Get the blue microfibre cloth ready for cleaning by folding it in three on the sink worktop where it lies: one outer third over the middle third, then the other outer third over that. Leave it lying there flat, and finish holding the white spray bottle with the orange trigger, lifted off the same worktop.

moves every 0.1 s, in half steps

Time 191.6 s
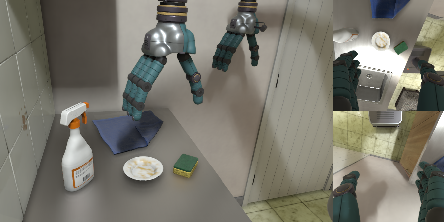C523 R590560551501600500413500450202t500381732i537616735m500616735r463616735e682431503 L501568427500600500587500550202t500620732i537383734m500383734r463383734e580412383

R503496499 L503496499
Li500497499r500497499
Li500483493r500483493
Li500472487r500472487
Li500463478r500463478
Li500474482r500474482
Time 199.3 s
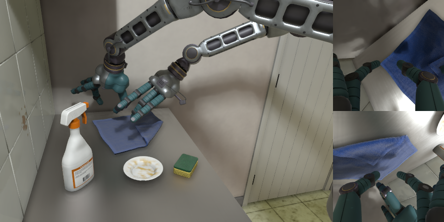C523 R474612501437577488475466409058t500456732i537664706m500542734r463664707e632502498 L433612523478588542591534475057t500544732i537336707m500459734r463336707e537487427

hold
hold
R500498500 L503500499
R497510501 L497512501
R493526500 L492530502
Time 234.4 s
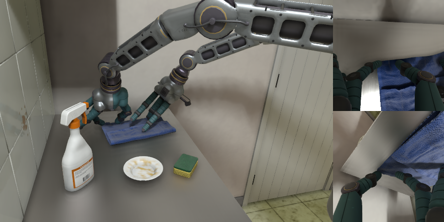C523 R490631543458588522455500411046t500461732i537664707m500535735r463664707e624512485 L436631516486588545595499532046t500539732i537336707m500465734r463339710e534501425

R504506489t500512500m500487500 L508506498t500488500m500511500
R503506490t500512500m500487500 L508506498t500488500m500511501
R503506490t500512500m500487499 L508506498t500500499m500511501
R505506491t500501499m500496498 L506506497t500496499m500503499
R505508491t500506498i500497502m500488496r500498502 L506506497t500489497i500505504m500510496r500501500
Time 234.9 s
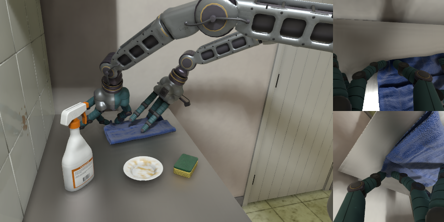C523 R489631541457588521455500411016t500477732i537664707m500521735r463664707e623512485 L437631517486588545595499532021t500530732i537336707m500481735r463340710e534499425

R505506491t500511496i500492507m500481493r500493506 L510506499t500483495i500510508m500516492r500505504
R504506489t500515495i500490508m500477491r500489509 L508506498t500483495i500510508m500517493r500509507
R503504488i500490508r500489509 L508504498i500510508m500512495r500508506
R501504487t500511496i500490508m500487494r500490508 L508502498t500489497i500510507r500506505
R503504490t500511496i500490507r500490507 L510502499i500511507r500505503
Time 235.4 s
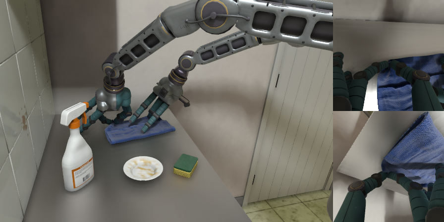C523 R488631540458588521455499411000t500481730i537654715m500509731r463651717e623512484 L439631517485588545595500532003t500520730i537350718m500489731r463353721e534497425

R503504490i500490507r500489507 L512504500i500511507r500504503
R503504490i500489507r500492505 L512504500t500490496i500511507m500513495r500506504
R503504490i500489507r500491506 L512504500i500511506r500508505
R502504492i500489507r500491505 L513504501i500511506r500505503
R502506492i500489507m500486494r500494503 L515504502i500510505r500505503
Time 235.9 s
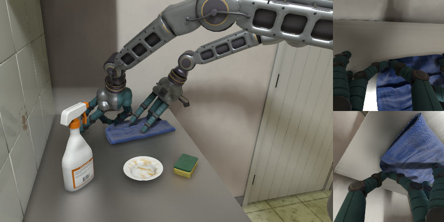C523 R488631538457588519455497411000t500481730i537646720m500510731r463636728e623512484 L440631517484588544595501532003t500519730i537368728m500488731r463356723e535496425

Ri500489507 L515504502i500508504r500507504
R505506496i500489507r500496502
Ri500489506r500495502 Lr500507504
Rt500511496i500489506 Lr500508505
Ri500489506r500496501
Ri500489506r500496502
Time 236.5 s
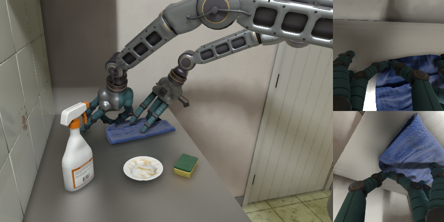C523 R487631537457588518455496411000t500482730i537642723m500510732r463628731e623513484 L440631518484588544595502532003t500519730i537375732m500488731r463359725e535495426

Lr500506503
Rt500510496i500489506m500487494 Lt500491497i500501500m500512496
R506506501t500509497i500489506m500489496 Lt500493498m500509497r500506503
R508504502t500507498m500491497r500499500 L507502500m500508498r500509505
R508498502i500489506m500492497 L510496499t500494498m500507498r500509505
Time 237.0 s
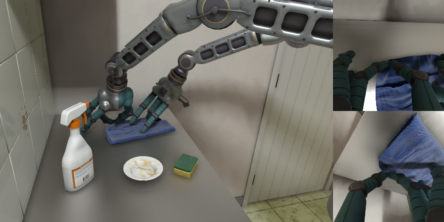C523 R487631537457588518455496411000t500482731i537641724m500510732r463624733e623512484 L440631518484588544595502532003t500520731i537376732m500488731r463361725e535495426

R508492502i500489506 L510490499r500509505
R507482500i500489506m500492497 L508480498m500506498r500508504
R508476498t500506498i500489506m500493498 L505472499t500494498r500507504
R508472498i500489505 L504468498r500506503
R506470497i500492504 L504472498t500497499m500502500r500505502
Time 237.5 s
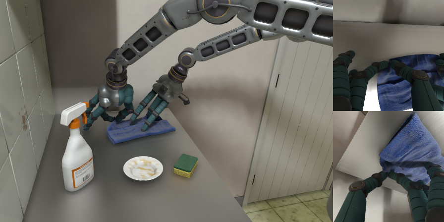C523 R488627537457588520455498411000t500482731i537628730m500510733r463624732e623507484 L441626518485588544595500532004t500520731i537376732m500488732r463370730e535491425

R506478497t500505498m500495498 L505478499t500499500i500496498m500499501r500500499
R505484499t500503499i500500501m500498499r500502499 L505484499i500491496r500495497
R505490499501500498500t500502499i500507497m500499500r500508496 Lt500498499i500489495r500491495
Ri500510495r500511495 Li500490495m500501500r500491495
Ri500510494r500511494 Li500493496r500493496
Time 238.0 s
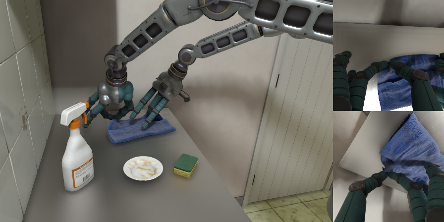C523 R488624537458588521455500411001t500482731i537631730m500511733r463631729e623504483 L441624517485588544595500532005t500520731i537365727m500486733r463365727e535489424

R505496499i500508495r500508496 Lt500498500i500495497r500495497
Ri500506497r500506497
Ri500504498 Li500498499r500498499
R505494499r500502499 Li500498499
R508494498i500501499 Lt500498499
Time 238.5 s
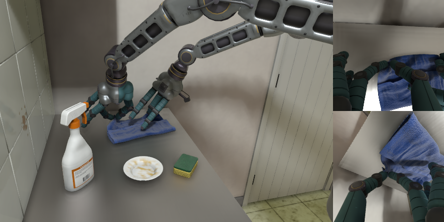C523 R488624537458588521455500411001t500482731i537640724m500511733r463640724e623504483 L441624517485588544595500532005t500519731i537360724m500486733r463360724e535489424

Lm500502499r500499500
hold
hold
R504496498
R506494494499498502500 L506492494502502501500
R510492490500496504500 L511486485505502503500
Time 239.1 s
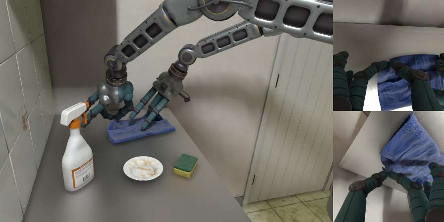C523 R488624537458588521455500411001t500482731i537641724m500511733r463640724e623503483 L441624517485588545595500531005t500519731i537359724m500486733r463359724e535489424

R516488484499494506500 L517480471509504505500m500503499r500501500
R519484474498492508500 L524478458510506506500t500497499i500502501m500504499r500503502e482478427
R522484469496490507500t500503499i500498502m500497498r500498501 L528478451515508506500i500506503m500505499r500506503e477484408
R524488470496488507500m500498499 L530482448518510506500t500496499i500510505m500506498r500509505
R524494470495488509500i500496502m500497499r500497501 L531490446518510506500t500495498i500510505m500507497r500509504
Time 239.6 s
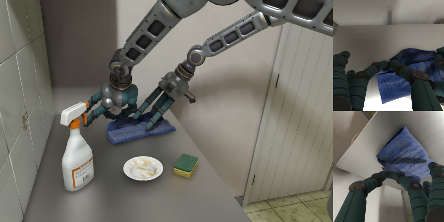C523 R492622531451586516462496408001t500482731i537640725m500511733r463639725e628490488 L447620508482582554596503527004t500519731i537365727m500487733r463365727e532479404

R524496470494488510500t500503499i500495503m500495498r500495503 L532496449516510505500t500494498i500509505m500508497r500509504
R523500467493486508500t500504499i500493503m500494498r500492504 L531504451516510505500i500506503r500507503
R521500471493486508500i500491504m500493497r500491504 L529510450518510506500i500504502
R521504471493488508500t500505498i500492504m500492497r500493503 L530518448518510506500
R520506470494488510500i500494503r500495502 L529520450518510506500i500502501r500502501
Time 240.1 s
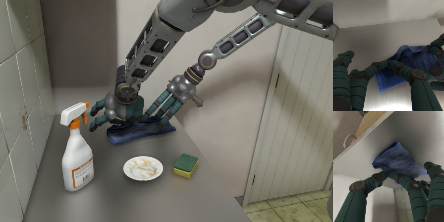C523 R497623523443582508473490404000t500483731i537629730m500511733r463628730e635483496 L454621495481574565598507520003t500519731i537374731m500487733r463374731e528484376

R519506472495490509500 L527518458518510506500
R515504481496492507500r500498501 L520512465514508504500
R510500487495494504500i500498501 L513508477511504502500
R507500495r500499501 L506502490505502499500
Rt500504499m500493497r500499501
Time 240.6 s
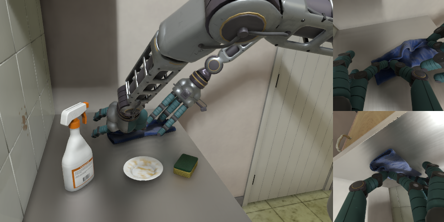C523 R500624518439579502479486403000t500483731i537625732m500511733r463625732e639484502 L458625488482567572598509515003t500519731i537375732m500487733r463375732e528495358

Rt500502500i500501500m500496499r500501500
Rt500501500i500507497m500498499r500506497 Lt500496499m500504499
Ri500510495m500497499r500510495 Lt500498500i500495498m500502500r500495498
Ri500511494r500511494 Lt500498499i500491495r500490496
Ri500509495r500509495 Lt500497499i500489494m500503499r500489494
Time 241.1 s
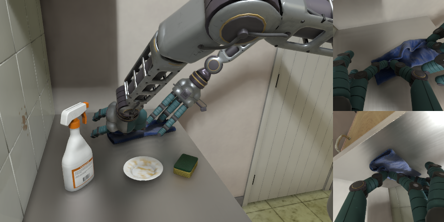C523 R500624518439579502479486403001t500483731i537634728m500512734r463634728e639485503 L458625488483567572598508515004t500519732i537371730m500486734r463371730e528495358

Rr500506497 Li500490495r500491495
Ri500504498r500504498 Li500493497r500494496
Li500496498r500495498
L505494503
R504496500502500501500 Li500499499
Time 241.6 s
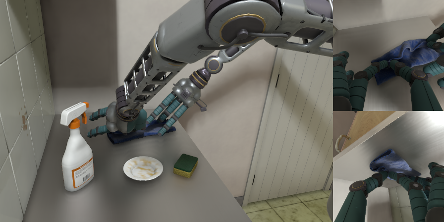C523 R500624518439579501479486403001t500483731i537641724m500512734r463639725e640485503 L458625488483567573599508515004t500519732i537360725m500487734r463359724e528495358

R507498500504500505500t500502499m500496498 L502496501503500502500m500504499
R510498499506502510500t500503499i500497501m500495498r500499500 L498496496505500503500t500496498i500502501m500505498r500502501
R515498497508502514500t500504499i500494503m500494498r500495503 L494498490507498504500t500495498i500506503m500506498r500504502
R519498499509502517500i500494503r500494504 L493496489509498505500i500507504r500504502
R519498499508500514500t500496500i500504498m500502499r500503498 L494498490509500505500t500503499i500497499m500498499r500495497
